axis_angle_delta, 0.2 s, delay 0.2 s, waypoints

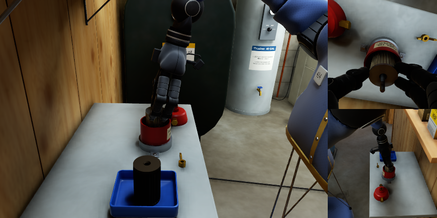R 578 5 111, 25 7 -97, -25 97 0, 45, tips 0 -34 176, 15 32 177, -15 34 178. Camera 511 631 389, 7 -91 -41, -100 -9 2

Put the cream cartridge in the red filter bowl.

position: 0.0 0.0 -0.7; rotation: 0.02 0.48 -0.88 0.6; gripper: 5.3; thumb: 0.0 -0.5 0.0; index: 0.0 0.5 0.0; middle: 0.0 0.5 0.0
